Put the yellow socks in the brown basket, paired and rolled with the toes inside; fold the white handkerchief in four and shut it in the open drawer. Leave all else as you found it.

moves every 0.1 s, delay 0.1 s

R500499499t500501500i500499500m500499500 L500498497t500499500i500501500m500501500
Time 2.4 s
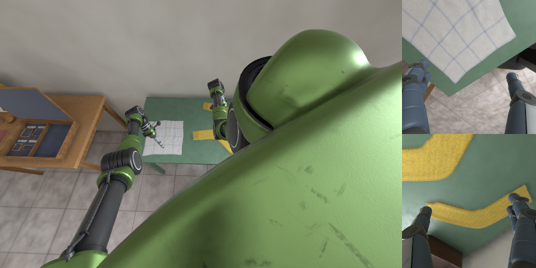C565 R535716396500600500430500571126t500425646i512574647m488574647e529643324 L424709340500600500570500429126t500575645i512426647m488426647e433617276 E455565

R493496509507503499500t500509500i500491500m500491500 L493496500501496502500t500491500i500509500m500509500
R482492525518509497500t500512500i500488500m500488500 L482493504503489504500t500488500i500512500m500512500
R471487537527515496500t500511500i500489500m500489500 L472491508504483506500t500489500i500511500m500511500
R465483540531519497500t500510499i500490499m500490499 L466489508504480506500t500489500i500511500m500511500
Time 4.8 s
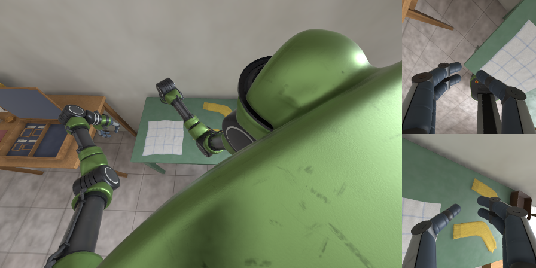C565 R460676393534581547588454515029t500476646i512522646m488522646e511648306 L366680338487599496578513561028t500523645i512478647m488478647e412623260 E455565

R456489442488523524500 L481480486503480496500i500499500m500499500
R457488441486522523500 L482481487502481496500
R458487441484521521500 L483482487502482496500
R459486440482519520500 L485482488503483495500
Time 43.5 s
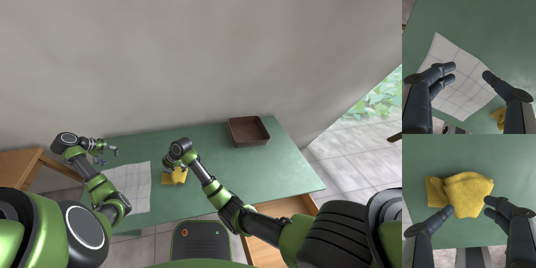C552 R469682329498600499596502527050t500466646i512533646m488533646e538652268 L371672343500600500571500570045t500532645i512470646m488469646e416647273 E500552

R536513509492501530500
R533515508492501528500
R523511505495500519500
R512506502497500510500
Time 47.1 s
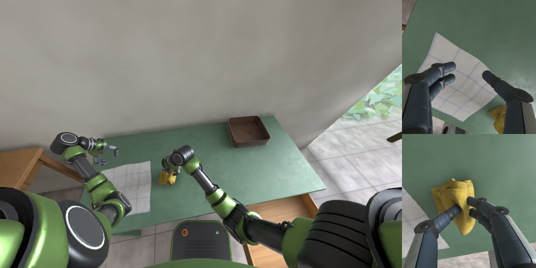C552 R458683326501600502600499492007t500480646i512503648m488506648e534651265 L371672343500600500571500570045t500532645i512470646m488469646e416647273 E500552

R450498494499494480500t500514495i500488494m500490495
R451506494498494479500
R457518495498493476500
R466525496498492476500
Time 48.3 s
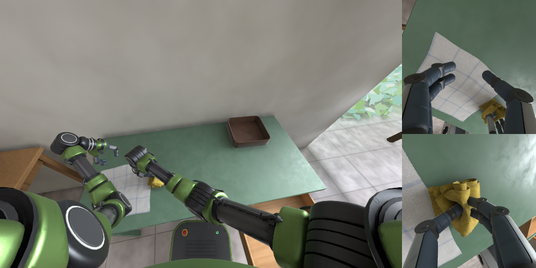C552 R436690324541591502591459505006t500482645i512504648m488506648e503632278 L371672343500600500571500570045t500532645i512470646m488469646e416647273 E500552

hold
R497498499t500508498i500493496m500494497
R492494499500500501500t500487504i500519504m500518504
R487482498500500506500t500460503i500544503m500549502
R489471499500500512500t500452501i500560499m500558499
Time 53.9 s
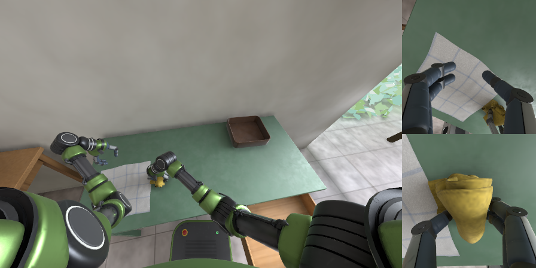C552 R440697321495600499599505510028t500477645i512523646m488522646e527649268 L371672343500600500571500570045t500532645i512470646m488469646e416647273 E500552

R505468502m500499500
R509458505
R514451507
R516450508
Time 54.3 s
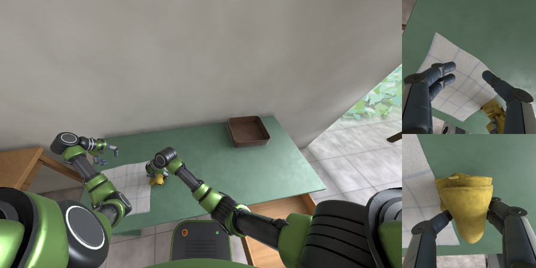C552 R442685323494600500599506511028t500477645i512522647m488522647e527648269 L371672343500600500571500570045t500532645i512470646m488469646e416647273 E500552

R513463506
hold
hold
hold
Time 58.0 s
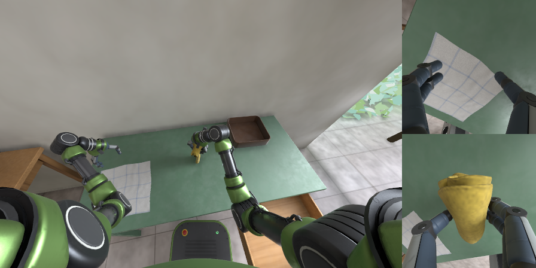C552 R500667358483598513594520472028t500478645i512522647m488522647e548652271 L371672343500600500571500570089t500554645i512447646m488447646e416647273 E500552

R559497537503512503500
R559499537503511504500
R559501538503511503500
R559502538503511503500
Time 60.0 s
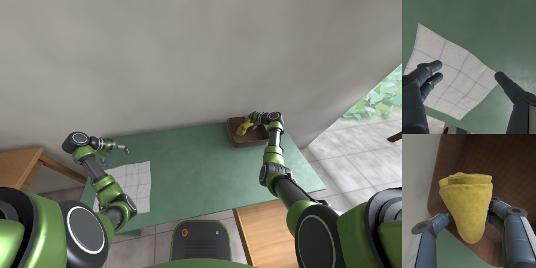C552 R583683412478591535561540432027t500478645i512522647m488522647e577635300 L384674344500600501577500564089t500554645i512447646m488447646e422650271 E500552

R512526485 L533502500501506500500
R509516489 L524501500500504500500
hold
hold
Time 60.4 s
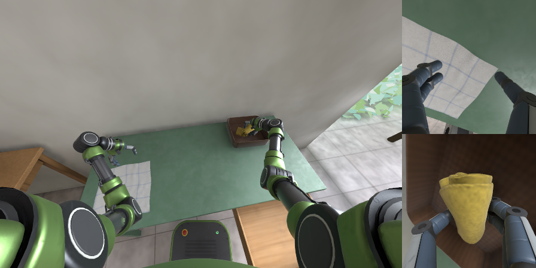C552 R586690409479591535561540432027t500478645i512522647m488522647e577636298 L392674345499600501580500560089t500554645i512447646m488447646e426651269 E500552

L500500499
hold
hold
hold
hold
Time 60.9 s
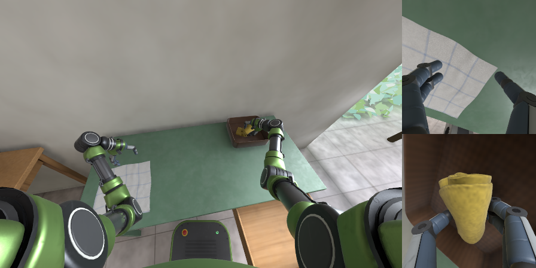C552 R587690409479591535562540432027t500478645i512522647m488522647e577636298 L393674345500600501580500560089t500554645i512447646m488447646e426651269 E500552

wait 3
R500498498 L509500499500502500500
R500497498t500495501i500505501m500505501 L518501499501504500500
R500496499t500479502i500520502m500520502 L527501498501506500500
R500496499t500466501i500534501m500534501 L532501497501506500500
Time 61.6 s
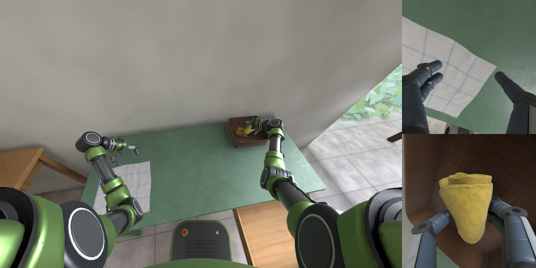C552 R587690409479591535562540432032t500475646i512525647m488524647e578637297 L396675345500600502582499558089t500554645i512447646m488447646e429652268 E500552

R500496499t500467499i500532499m500532499 L534501496501506500500
R500493499 L534501495501506500500
R499475499 L532501495500506500500
R497456498 L530501494500506499500
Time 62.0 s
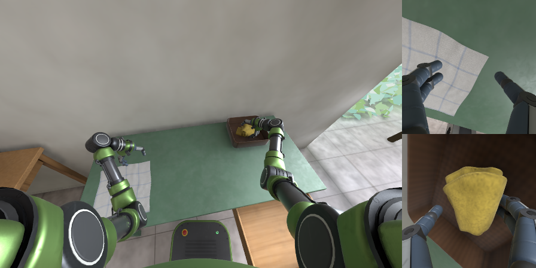C552 R586688409479591535562540432100t500441646i512558647m488558647e577637297 L407675344499600503586499552089t500554645i512447646m488447646e433654264 E500552

R485446495499497499500 L530501493500506499500
R470451490498494497500 L531500491501507499500
R453466485497491496500 L532500490501507500500
R441482482497489495500 L533500490501507500500
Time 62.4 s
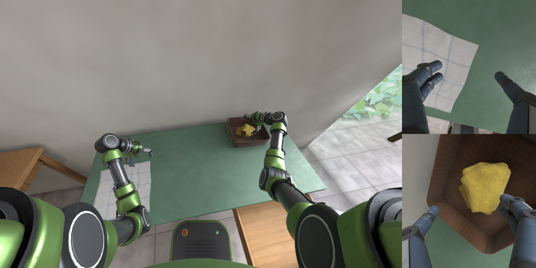C552 R580672407479592533565538434103t500439646i512559647m488559647e574638296 L418676342500600503589499545089t500554645i512447646m488447646e437655260 E500552

R435494480496487495500 L533500488501507500500
R433499480496487495500 L532499487501507499500
R433500480496487495500 L530498487501507499500
R433500480496487495500 L528498487500506499500
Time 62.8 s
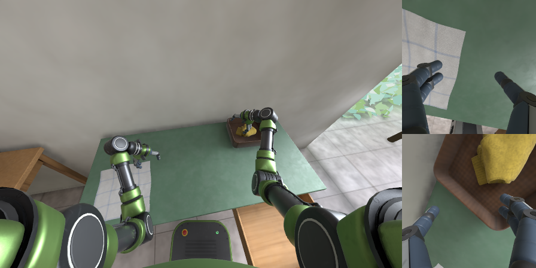C552 R559670401481595526576531443103t500439646i512559647m488559647e565642293 L429676338500600504593498538089t500554645i512447646m488447646e441656255 E500552

R432500480496486494500 L527498486500506499500
R433500480496486494500 L528498484500507499500
R433499480496486495500 L530498482501507500500
R433499479496487495500 L530497482501507500500
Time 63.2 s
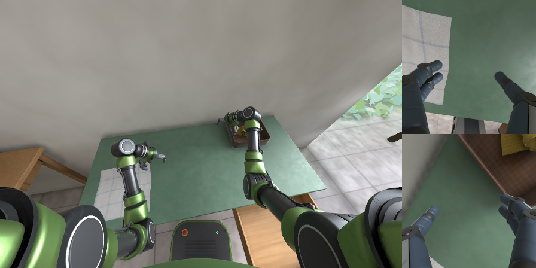C552 R536670395484597519586523455103t500439646i512559647m488559647e556643293 L438675333501600504595498530089t500554645i512447646m488447646e444657250 E500552

R433499480496487495500 L528497482501507500500
R432499480496487495500 L525497483501507499500
R432500480496487495500 L524497481500507499500
R432500480496487495500 L525496479500507499500
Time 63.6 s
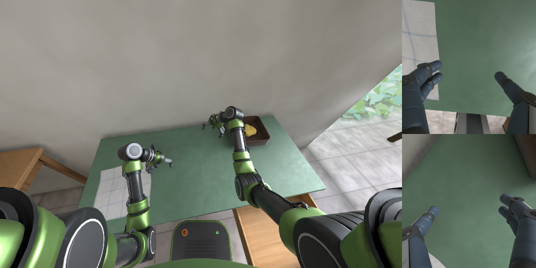C552 R513670388488599512593515467103t500439646i512559647m488559647e547642294 L448674328501600505597498522089t500554645i512447646m488447646e445657244 E500552

R433500479496486495500 L526495477500507499500
R433500479496486495500 L526495477501508499500
R433499479496487495500 L523495477501507499500
R433500480496487495500 L521495478501507499500
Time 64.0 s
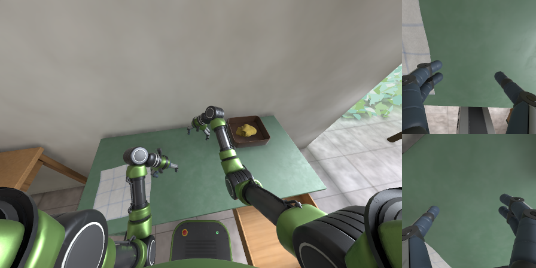C552 R491671381493600506598508482103t500439646i512559647m488559647e537638296 L456673320502600506599497514089t500554645i512447646m488447646e446657237 E500552

R433500480496487494500 L521494477500507499500
R437499481497487495500 L520494477500507500500
R455499485498491497500 L515496483500505500500
R477499491499495499500 L508498490
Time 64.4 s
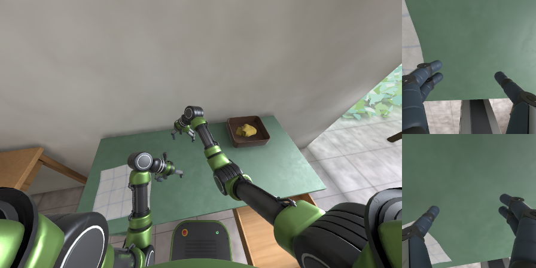C552 R469671375500600501600501497103t500439646i512559647m488559647e525632299 L463671313503600506600497506089t500554645i512447646m488447646e446656231 E500552

L504499496
hold
hold
hold
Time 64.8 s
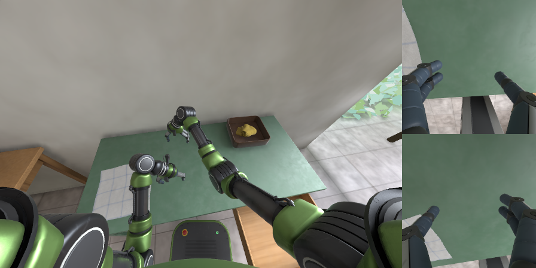C552 R465671374500600500600500500103t500439646i512559647m488559647e524631300 L465671312503600506600496505089t500554645i512447646m488447646e446656231 E500552

hold
R527499506503504502500t500504500i500496500m500496500
R554499513505509504500t500511500i500489500m500488500
R576499518507512505500t500511500i500488500
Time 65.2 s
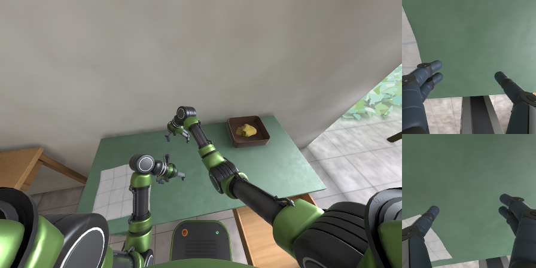C552 R469671375499600502600501497100t500441646i512558647m488558647e529634298 L465671312504600506600496505089t500554645i512447646m488447646e446656231 E500552

R582498519507513505500t500511500i500489500m500488500
R583498519508513505500t500511500i500488500m500488500
R582499519508513505500t500511500i500488500m500488500
R581499518508513505500t500511500i500489500m500489500
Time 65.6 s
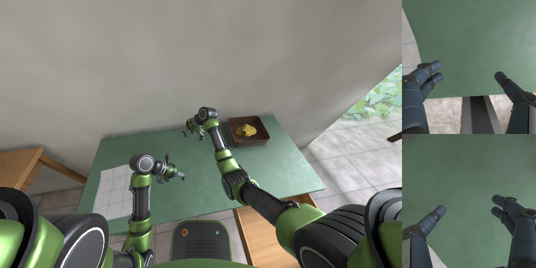C552 R496670382493599511598509483071t500455646i512543647m488542647e542642293 L464671312503600506600496505089t500554645i512447646m488447646e445656231 E500552

R581499519508513505500t500504500i500497500m500497500
R581499519508513505500t500512498i500491499m500491499
R581500519508513505500t500502500i500498500m500498500
R581499519508513505500t500510498i500491499m500491499
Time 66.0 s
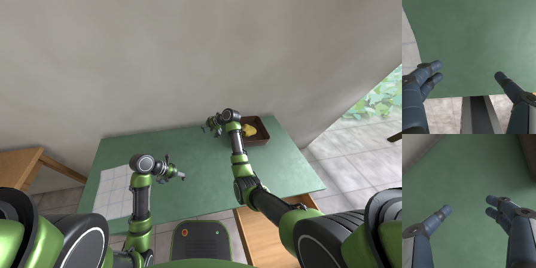C552 R523670389489597521594517469051t500466645i512534646m488533646e553645289 L465671312503600506600496505089t500554645i512447646m488447646e446656231 E500552

R581499519508513505500t500498500i500501500m500502500
R580500518508513505500t500498500m500502500
R579502518507513505500t500496501
R577505518507511504500
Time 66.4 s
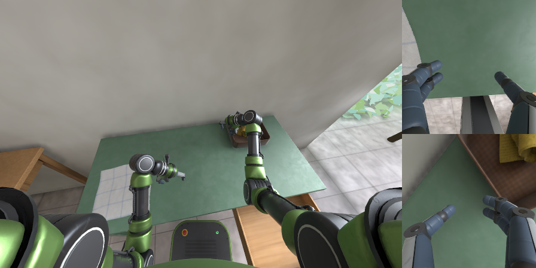C552 R550670396487594531587526458049t500466645i512533646m488533646e563645288 L464671312503600506600496505089t500554645i512447646m488447646e445656231 E500552

R574509518506510504500
R570515516505508503500
R566520515504507502500
R563524515504506501500
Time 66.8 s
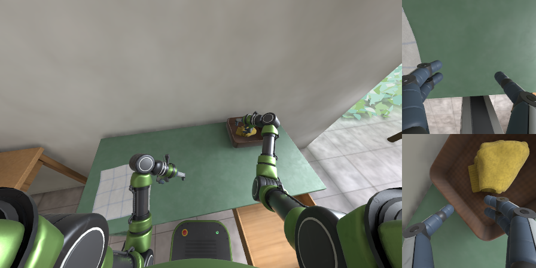C552 R575674402486591539580533450051t500465645i512534646m488534646e572642291 L464671312503600506600496505089t500554645i512447646m488447646e445656231 E500552

R558524514503505501500
R541517509
hold
R506502500501501500500
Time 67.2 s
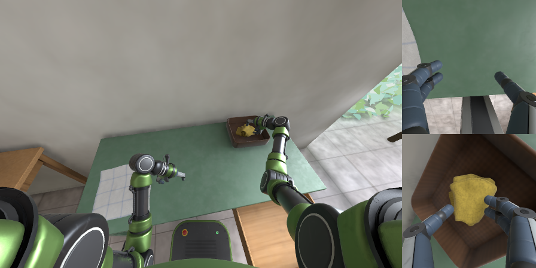C552 R593682407487590542577536447051t500465645i512534646m488534646e579638295 L464671312503600506600496505089t500554645i512447646m488447646e445656231 E500552

R500499499
hold
hold
hold
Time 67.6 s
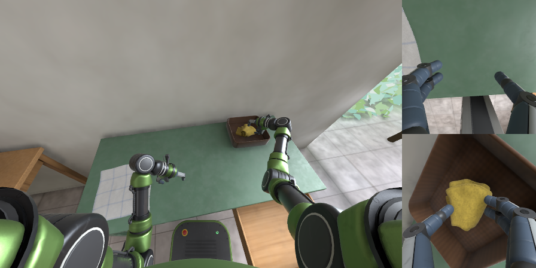C552 R594682407487589543576536447051t500465645i512534646m488534646e579638295 L464671312503600506600496505089t500554645i512447646m488447646e445656231 E500552

hold
hold
R498499499
hold
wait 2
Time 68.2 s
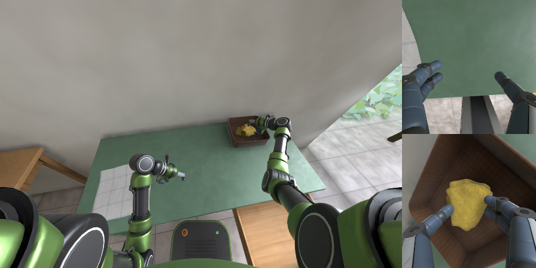C552 R593682407487589543576536447051t500465645i512534646m488534646e579638295 L464671312503600506600496505089t500554645i512447646m488447646e445656231 E500552

R497511495500509500500t500504500i500496500m500496500
R494522491500517500500t500505500i500495500m500495500
R493529489500520500500t500505500
R494527491500517500500t500505500i500495500m500495500
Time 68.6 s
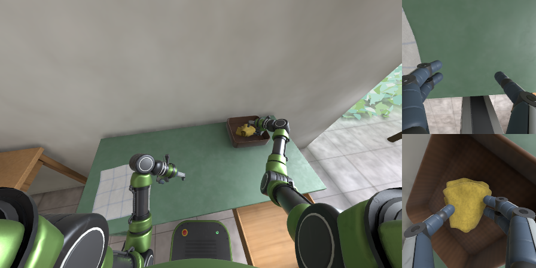C552 R592687405492590544570536438045t500468645i512530646m488530646e575643289 L464671312503600506600496505089t500554645i512447646m488447646e445656231 E500552

R496522494t500505500i500495500m500495500
R498518496500505499500t500505500m500495500
R499511499t500505500i500496500m500495500
Rt500505500i500496500m500495500
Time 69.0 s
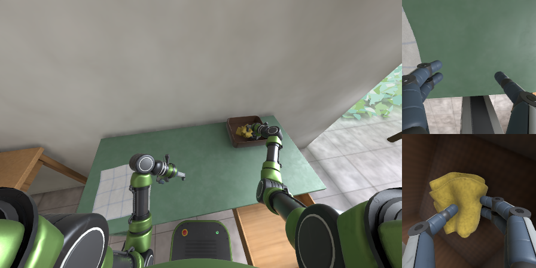C552 R592694404497590544562536431034t500474645i512525646m488525646e573645287 L464671312503600506600496505089t500554645i512447646m488447646e445656231 E500552

R499503499t500505500i500496500m500496500
Rt500505500i500496501m500496501
Rt500505500i500496501m500496501
R500502499t500506500i500495500m500496501
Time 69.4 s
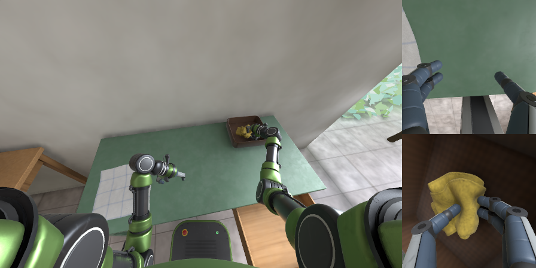C552 R592695404498590544562536430025t500478646i512521647m488520646e572645287 L464671312503600506600496505089t500554645i512447646m488447646e445656231 E500552

Ri500494499m500495500
R500503499t500506500i500494500m500495500
Rt500502499i500494500m500495500
Ri500494500m500495500
